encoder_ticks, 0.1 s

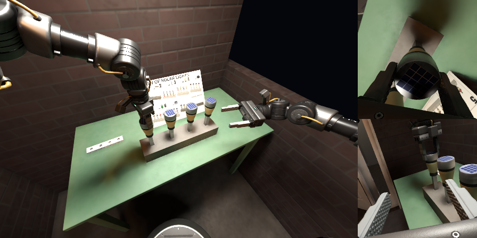R joints 73 61 -86 97 -15 57 -118, 506 -211 291, -10 99 -9, 99 10 3, 80. L joints 122 13 -127 101 -56 24 -56, 529 136 246, 1 0 -100, 79 61 1, 58. Torso joints 701. Base. Camera 131 -2 661, 70 -1 -71, -2 -100 0
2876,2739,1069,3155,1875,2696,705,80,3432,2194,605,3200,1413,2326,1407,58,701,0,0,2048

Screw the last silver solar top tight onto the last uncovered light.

2876,2739,1069,3155,1875,2696,705,80,3433,2194,602,3199,1418,2328,1060,52,701,0,0,2048
